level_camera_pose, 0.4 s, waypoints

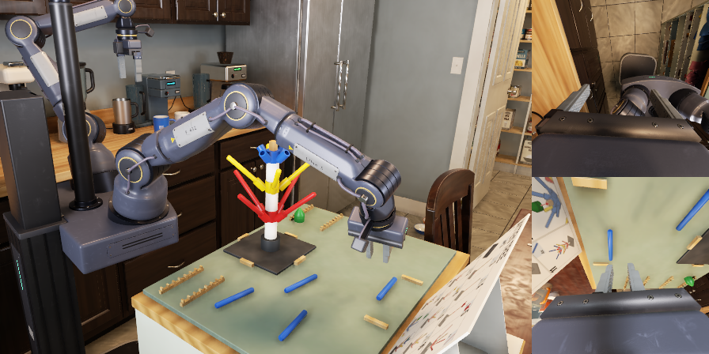R 255 465 824, 21 89 41, -88 -1 48, 26. L -460 173 1492, 0 100 0, 67 0 -74, 110. Base. Camera 580, 1 33 94, 100 -2 0
R564616456521589541412499548026 L385543623500600500567500426110 B500500500

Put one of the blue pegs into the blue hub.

R568629454534582546420500560026
